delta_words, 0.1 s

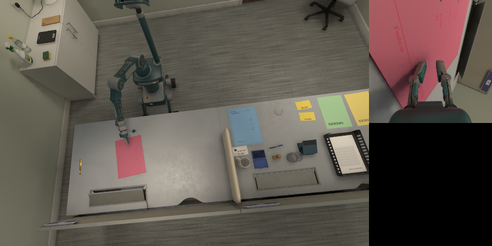R -650 1526 291, 18 55 -82, 12 -84 -54, 19. Base. Camera 2302, -8 95 29, 100 9 0

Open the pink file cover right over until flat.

R left 4 down 3 away 16 tipaway 1 open 1 B500500500
